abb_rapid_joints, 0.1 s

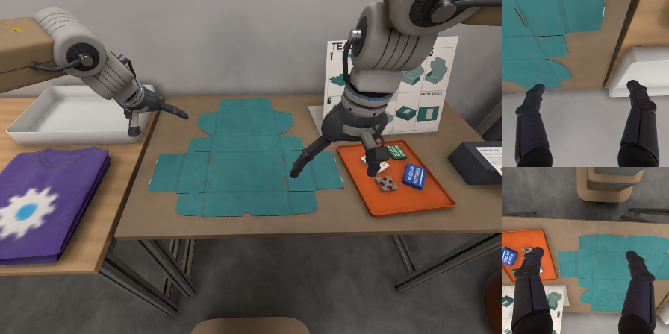R joints 118 19 -100 103 -84 24 82, 376 -164 214, 0 0 -100, 0 100 0, 126, tips 0 -74 146, 0 74 147. L joints 101 23 -107 70 -57 -13 46, 631 244 154, 57 0 -82, 0 100 0, 126, tips 0 74 146, 0 -74 147. Torso joints 488. Base. Head -1 49. Camera 101 -1 553, 65 -1 -76, -2 -100 0
T_ROB_R: MoveAbsJ [118.0,19.3,-100.0,102.7,-83.6,23.9,82.5], vmax, fine, tool0;
T_ROB_R: g_MoveTo 126.1;
T_ROB_R: Set_thumb [0.0,-74.3,146.1];
T_ROB_R: Set_index [0.0,73.6,146.7];
T_ROB_L: MoveAbsJ [100.7,23.4,-106.9,69.6,-56.5,-13.0,46.0], vmax, fine, tool0;
T_ROB_L: g_MoveTo 126.1;
T_ROB_L: Set_thumb [0.0,74.4,146.1];
T_ROB_L: Set_index [0.0,-73.9,146.6];
Set_torso [487.8];
Set_base [0.0,0.0,0.0];
Set_head [-1.3,49.3];

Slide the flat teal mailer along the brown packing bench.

T_ROB_R: MoveAbsJ [120.4,19.4,-106.0,101.8,-78.3,21.9,81.3], vmax, fine, tool0;
T_ROB_R: g_MoveTo 120.6;
T_ROB_R: Set_thumb [0.0,-67.4,146.7];
T_ROB_R: Set_index [0.0,68.6,146.7];
T_ROB_L: MoveAbsJ [99.7,23.1,-107.2,68.7,-55.4,-13.2,45.4], vmax, fine, tool0;
T_ROB_L: g_MoveTo 121.2;
T_ROB_L: Set_thumb [0.0,67.4,146.6];
T_ROB_L: Set_index [0.0,-69.0,146.6];
Set_base [0.1,0.3,0.0];
